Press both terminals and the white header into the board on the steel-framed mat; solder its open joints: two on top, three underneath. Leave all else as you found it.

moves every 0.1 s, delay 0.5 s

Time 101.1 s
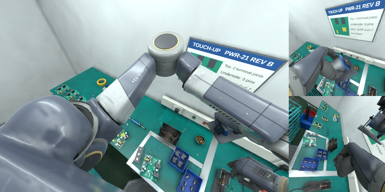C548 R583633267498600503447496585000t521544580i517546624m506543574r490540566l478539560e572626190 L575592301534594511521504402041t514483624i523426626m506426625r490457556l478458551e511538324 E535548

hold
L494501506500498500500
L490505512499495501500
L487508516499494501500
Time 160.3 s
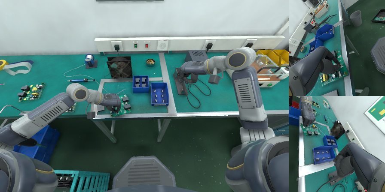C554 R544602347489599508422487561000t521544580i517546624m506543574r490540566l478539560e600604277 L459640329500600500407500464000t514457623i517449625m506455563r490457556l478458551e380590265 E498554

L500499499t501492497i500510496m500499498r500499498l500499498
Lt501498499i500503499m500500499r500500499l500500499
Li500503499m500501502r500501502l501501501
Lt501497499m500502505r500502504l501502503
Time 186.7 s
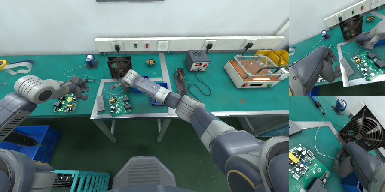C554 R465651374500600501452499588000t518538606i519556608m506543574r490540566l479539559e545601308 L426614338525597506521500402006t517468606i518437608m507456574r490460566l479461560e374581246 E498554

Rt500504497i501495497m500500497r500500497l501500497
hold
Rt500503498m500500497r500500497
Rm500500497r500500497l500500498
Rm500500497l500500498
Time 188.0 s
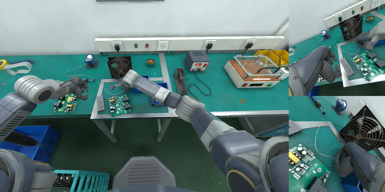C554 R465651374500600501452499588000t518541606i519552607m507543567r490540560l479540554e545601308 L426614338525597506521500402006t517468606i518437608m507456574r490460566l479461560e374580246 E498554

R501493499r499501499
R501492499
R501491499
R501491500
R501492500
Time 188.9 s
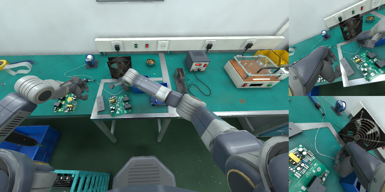C554 R465649374500600500452500588000t517541606i519552607m507545564r490542557l478541552e546600309 L426615338525597506521500402006t517468606i518437608m507456574r490460566l479461560e374581246 E498554

Rt501501499m500499503
Rr500500502
Rl500500501
hold
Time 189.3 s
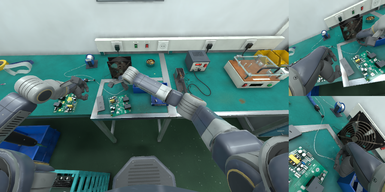C554 R465646374500600500452500588000t517541606i519552607m507545564r490542557l478541552e546599310 L426615338525597506521500402006t517468606i518437608m507456574r490460566l479461560e374581246 E498554

R502501500500499500500t500499500i500501500m500500502r500499501l500500501
R502503500500498500500t500495500i499506501r500498503l501499503
R503504500500498500500t500493501i499509501m500500502r500498504
R503504500500498500500m500500502l500499504
Rm500500502r500500502l500500502
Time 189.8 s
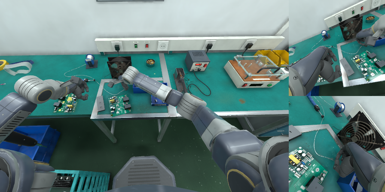C554 R465646374500600500452500588000t517540606i519552607m507543568r490542560l478540554e546599310 L426615338525597506521500402006t517468606i518437608m507456574r490460566l479461560e374581246 E498554

Rm500500502r500500502l500500502
Rm500500504
hold
Rr500501500
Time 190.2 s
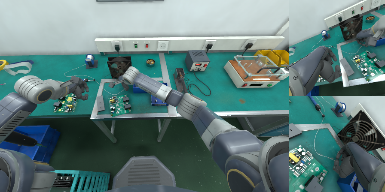C554 R466647374500600500450500586001t517535606i518559608m507543570r490540564l479539557e546600309 L426615338525597506521500402006t517468606i518437608m507456574r490460566l479461560e374581246 E498554

R501500499
R501502499
R501505499
R501506499
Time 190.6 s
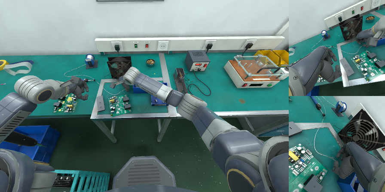C554 R466648374500600500449500586004t517533607i518561608m507543573r490540566l478539560e546600309 L426615338525597506521500402006t517468606i518437608m507456574r490460566l479461560e374581246 E498554

R501507499
R501507499
R501506499
R501504499
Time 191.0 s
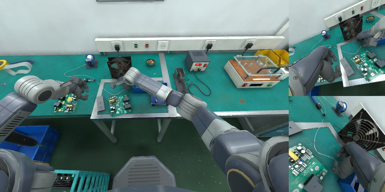C554 R466649374500600500449500586005t517533607i518561608m507543575r490540566l478539560e546600309 L426615338525597506521500402006t517468606i518437608m507456574r490460566l479461560e374581246 E498554

hold
hold
Rt500504500i500496501
Rt500505500
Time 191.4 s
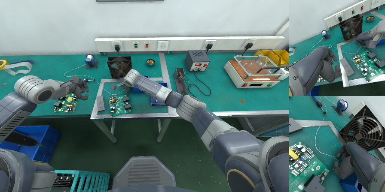C554 R466651375500600501449499586004t517533607i518561607m507543575r490540566l478539560e546601309 L426614338525597506521500402006t517468606i518437608m507456574r490460566l479461560e374581246 E498554

Ri500495500
Ri500495500
hold
Rt500501500i500495500
Rt500502500
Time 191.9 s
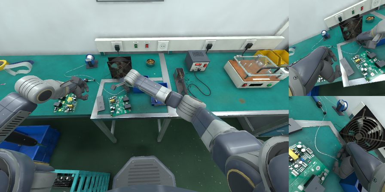C554 R466651375500600501449499586001t517535606i518559608m507543575r490540566l478539560e546601309 L426615338525597506521500402006t517468606i518437608m507456574r490460566l479461560e374581246 E498554

Rt500502500i500495500
Rt500504500
Rt500504500
Rt500500499i500499499m499500499
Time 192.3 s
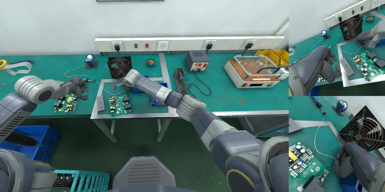C554 R466651375500600501449499586000t517538606i519555608m507543575r490540566l478539560e546601309 L426615338525597506521500402006t517468606i518437608m507456574r490460566l479461560e374581246 E498554

Rt501503498i501496498m500500497r500500498l501500498
Ri501495498r500500497l501500497
Rm500500497r500500497
Rm500500497r500500497l500500497
Rm500500497r500500497
Rm500500497l500500498
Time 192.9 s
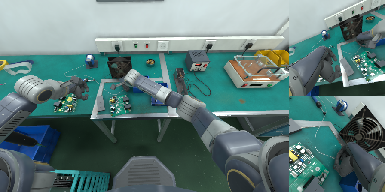C554 R466651375500600501449499586000t517541607i519554608m507543574r490540566l478539560e546601309 L426615338525597506521500402006t517468606i518437608m507456574r490460566l479461560e374581246 E498554

Rm500500497r500500497l501501498
Rm500500497r500501498l501501498
Rm500500497r500501498l500501498
Rm500501498
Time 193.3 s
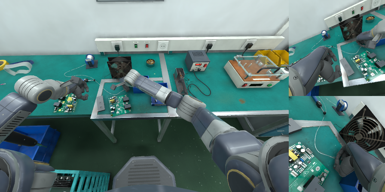C554 R466652375500600501449499586000t518542606i519552607m507543570r490540562l479539556e546601309 L426615338525597506521500402006t517468606i518437608m507456574r490460566l479461560e374581246 E498554

Rr500501499l500501499
R502500497
R502497497r499501499
R501494498
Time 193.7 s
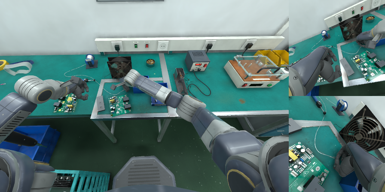C554 R466652375500600501449499586000t518542606i519552607m507544566r490541559l479540554e546601309 L426615338525597506521500402006t517468606i518437608m507456574r490460566l479461560e374581246 E498554

R501491499t500503498
R501491500
R501491500
R500491499
R501492499
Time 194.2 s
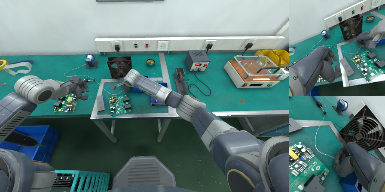C554 R466651374500600500449500586000t518541606i519551607m507544565r490542557l479541552e546601309 L426615338525597506521500402006t517468606i518437608m507456574r490460566l479461560e374581246 E498554

R501495499
hold
hold
hold
